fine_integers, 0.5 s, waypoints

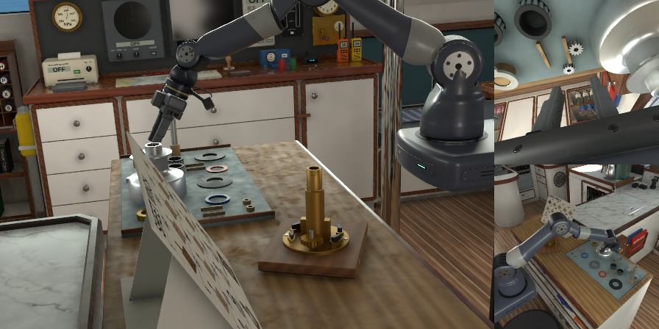R 749 -195 977, 50 6 -87, -11 99 0, 37. Base. Camera 790 1309 1368, -17 -94 -30, -98 19 -6
74855,-19526,97728,-1434,26167,398,3683,0,0,0

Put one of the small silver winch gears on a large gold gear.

81353,-20784,92667,-28,26152,-51,3683,2,17,0
